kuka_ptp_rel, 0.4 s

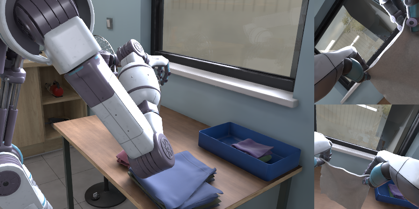R joints 42 16 -50 130 -10 -90 64, 593 82 299, 39 27 -88, 92 -13 37, 0, tips 21 44 154, 30 62 155, 5 61 155. L joints 71 71 -87 135 155 69 -98, 630 274 303, 71 22 -67, -70 21 -68, 0, tips 20 -45 155, 30 -63 155, 6 -61 154. Torso joints 537. Base. Camera -205 -988 619, 56 77 -31, 81 -59 2

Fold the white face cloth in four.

R: PTP_REL {A1 0.02, A2 -0.06, A3 -0.02, A4 -0.09, A5 -0.01, A6 0.01, A7 -0.02}
L: PTP_REL {A1 0.00, A2 0.18, A3 0.04, A4 -0.07, A5 0.02, A6 -0.24, A7 0.11}
